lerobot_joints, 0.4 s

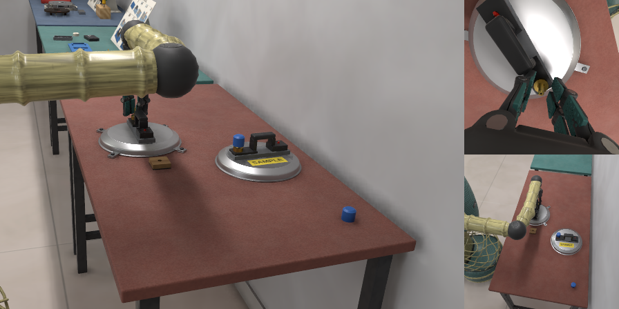R joints 93 16 87 99 -88 -88 -132, 672 145 78, 0 0 -100, -58 81 0, 33. Torso joints 577. Camera 130 -1344 605, 48 79 -39, 87 -49 7
{"j1.pos": 92.7, "j2.pos": 15.8, "j3.pos": 87.4, "j4.pos": 99.1, "j5.pos": -87.7, "j6.pos": -87.6, "j7.pos": -132.5, "grip.pos": 29, "t1.pos": 576.6}

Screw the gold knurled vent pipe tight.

{"j1.pos": 92.3, "j2.pos": 15.8, "j3.pos": 87.2, "j4.pos": 99.1, "j5.pos": -88.1, "j6.pos": -87.3, "j7.pos": -156.0, "grip.pos": 29, "t1.pos": 576.3}
